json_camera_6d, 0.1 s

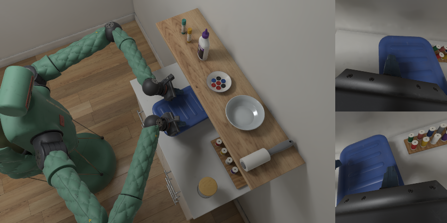R 81 64 1332, 70 2 71, 37 84 -39, 0. L 74 -106 1410, 75 7 65, 27 88 -40, 0. Camera 1402, -2 -42 -91
{"right": {"position": [0.081, 0.064, 1.332], "rotation": [0.609, -0.538, -0.583, 0.369, 0.842, -0.393], "gripper": 0.000}, "left": {"position": [0.074, -0.106, 1.410], "rotation": [0.601, -0.479, -0.640, 0.269, 0.875, -0.402], "gripper": 0.000}}

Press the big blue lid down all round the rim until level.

{"right": {"position": [0.033, 0.085, 1.325], "rotation": [0.622, -0.534, -0.573, 0.362, 0.844, -0.395], "gripper": 0.000}, "left": {"position": [0.120, -0.125, 1.419], "rotation": [0.579, -0.486, -0.654, 0.277, 0.872, -0.404], "gripper": 0.000}}
